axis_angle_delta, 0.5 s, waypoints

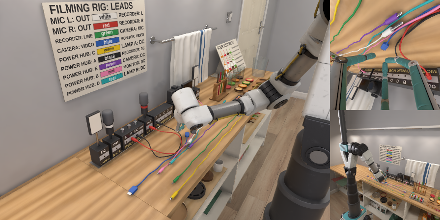R 494 -209 62, 34 -58 -74, 88 47 3, 20, tips 0 -36 200, 6 3 200, -6 3 200. Base. Camera 48 555 600, 52 -72 -46, -81 -59 0

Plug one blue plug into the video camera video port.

position: -0.2 0.0 -2.1; rotation: 0.12 0.07 -0.99 0.5; thumb: 0.0 -0.1 0.0; index: 0.0 -0.1 0.1; middle: 0.0 -0.1 0.0
base: 0.0 0.0 0.0
